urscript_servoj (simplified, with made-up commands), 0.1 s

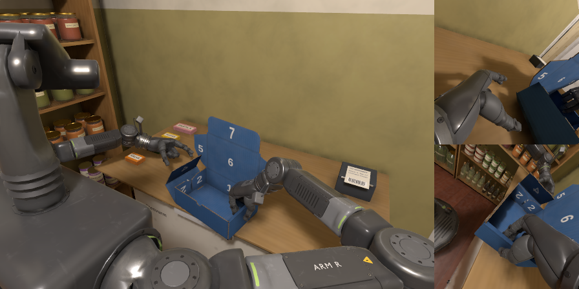R joints 90 55 -92 109 108 -55 -38, 422 -142 912, 0 0 -100, 9 100 0, 9, tips 15 29 125, 24 54 126, 6 54 126, -10 40 66, -21 39 60. L joints 59 54 -60 80 136 -47 3, 544 182 946, -25 -89 -39, -97 25 5, 96, tips 14 10 123, 24 -106 124, 6 -106 125, -10 -40 66, -21 -39 60. Torso joints 267. Base. Camera -98 -350 1469, 76 43 -49, 49 -87 1
right: servoj([1.5676, 0.9604, -1.6037, 1.9009, 1.8854, -0.9616, -0.6691])
right: rq_move(230)
right: set_thumb([0.015, 0.029, 0.125])
right: set_index([0.024, 0.054, 0.126])
right: set_middle([0.006, 0.054, 0.126])
right: set_ring([-0.010, 0.040, 0.066])
right: set_little([-0.021, 0.039, 0.060])
left: servoj([1.0321, 0.9414, -1.0545, 1.3937, 2.3746, -0.8215, 0.0575])
left: rq_move(0)
left: set_thumb([0.014, 0.010, 0.123])
left: set_index([0.024, -0.106, 0.124])
left: set_middle([0.006, -0.106, 0.125])
left: set_ring([-0.010, -0.040, 0.066])
left: set_little([-0.021, -0.039, 0.060])
set_torso([0.267])
set_base([0.000, 0.000, 0.0000])

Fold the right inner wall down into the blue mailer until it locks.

right: servoj([1.5622, 0.9586, -1.6057, 1.8961, 1.8868, -0.9599, -0.6738])
right: rq_move(255)
right: set_thumb([0.015, 0.036, 0.123])
right: set_index([0.024, 0.052, 0.126])
right: set_middle([0.006, 0.054, 0.125])
right: set_ring([-0.010, 0.040, 0.065])
right: set_little([-0.021, 0.039, 0.059])
left: servoj([1.0080, 0.8925, -0.9668, 1.2810, 2.4109, -0.9954, -0.2391])
left: set_thumb([0.015, 0.011, 0.123])
left: set_index([0.023, -0.106, 0.125])
left: set_ring([-0.010, -0.040, 0.067])
left: set_little([-0.020, -0.039, 0.061])
set_torso([0.268])
set_base([0.000, 0.000, 0.0001])
